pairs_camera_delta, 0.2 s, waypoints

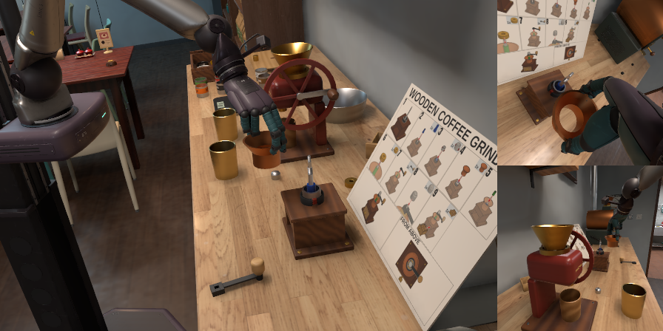R 31 -52 1019, 12 88 47, 56 33 -76, 79, tips 15 0 125, 25 97 126, 6 91 125, -10 40 58, -21 38 54. Base. Camera 1555, -12 -88 -47

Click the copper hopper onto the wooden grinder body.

position x=+40 y=-33 z=-50 rotation rx=+0.0 ry=-0.1 rz=-0.1 grip=-15 thumb thumb_x=+3 thumb_y=+50 thumb_z=-6 index index_x=-3 index_y=-27 index_z=+1 middle middle_x=+0 middle_y=-23 middle_z=-4 ring ring_x=+0 ring_y=+0 ring_z=+0 little little_x=+1 little_y=+0 little_z=+0
